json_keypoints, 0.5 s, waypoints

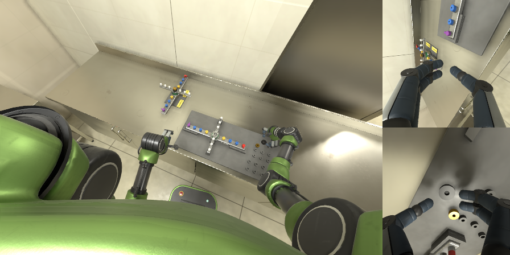R 591 -391 43, 0 0 -100, -87 -49 0, 44, tips 0 -31 130, 12 30 131, -12 30 131. L 394 219 212, 77 0 -64, -64 0 -77, 13, tips 0 16 145, 12 -14 146, -12 -14 146. Base. Camera 96 15 941, 46 12 -88, 24 -97 0
{"right": {"points": [591.6, -391.1, 162.8, 619.3, -375.5, 42.8, 563.7, -406.9, 42.9], "thumb": [0.0, -31.1, 129.7], "index": [11.5, 29.7, 130.5], "middle": [-11.5, 29.9, 130.7]}, "left": {"points": [302.1, 219.4, 289.4, 383.3, 219.4, 199.5, 404.6, 219.4, 224.8], "thumb": [0.0, 15.8, 145.1], "index": [11.5, -14.4, 146.5], "middle": [-11.5, -14.4, 146.5]}, "base": [0.0, 0.0, 0.000]}

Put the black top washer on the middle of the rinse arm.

{"right": {"points": [590.4, -392.0, 140.8, 617.4, -376.8, 20.7, 563.2, -407.4, 20.8], "thumb": [0.0, -29.3, 129.7], "index": [11.5, 27.8, 130.5], "middle": [-11.5, 27.9, 130.6]}, "left": {"points": [302.2, 219.5, 289.4, 383.3, 219.4, 199.4, 404.8, 219.5, 225.0], "thumb": [0.0, 16.1, 145.1], "index": [11.5, -14.8, 146.6], "middle": [-11.5, -14.8, 146.6]}, "base": [0.0, 0.0, -0.001]}
